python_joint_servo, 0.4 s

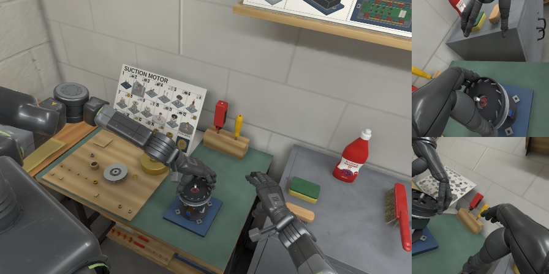R joints 95 55 -126 89 -137 -28 -134, 554 -190 152, 34 55 -76, 50 58 64, 96, tips 15 -12 123, 21 106 124, 4 106 125, -13 107 122, -28 104 102. L joints 87 25 -99 104 52 -55 60, 474 -27 125, -1 -5 -100, -84 55 -2, 96, tips 15 15 122, 21 -107 124, 4 -106 125, -12 -103 122, -28 -99 105. Torso joints 315. Base. Camera -24 -387 868, 63 43 -64, 61 -79 7
right.servo_j([1.658, 0.964, -2.194, 1.548, -2.394, -0.494, -2.338])
right.gripper.move(0.096)
right.move_thumb(0.015, -0.012, 0.123)
right.move_index(0.021, 0.106, 0.124)
right.move_middle(0.004, 0.106, 0.125)
right.move_ring(-0.013, 0.107, 0.122)
right.move_little(-0.028, 0.104, 0.102)
left.servo_j([1.526, 0.434, -1.732, 1.812, 0.913, -0.954, 1.044])
left.gripper.move(0.096)
left.move_thumb(0.015, 0.015, 0.122)
left.move_index(0.021, -0.107, 0.124)
left.move_middle(0.004, -0.106, 0.125)
left.move_ring(-0.012, -0.103, 0.122)
left.move_little(-0.028, -0.099, 0.105)
torso.move(0.315)
base.move(0.000, 0.000, 0.000)

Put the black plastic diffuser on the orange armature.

left.servo_j([1.513, 0.436, -1.735, 1.815, 0.890, -0.948, 1.055])
left.gripper.move(0.092)
left.move_thumb(0.014, 0.004, 0.125)
left.move_index(0.020, -0.102, 0.126)
left.move_middle(0.004, -0.101, 0.126)
left.move_ring(-0.012, -0.102, 0.122)
base.move(0.000, 0.000, 0.001)
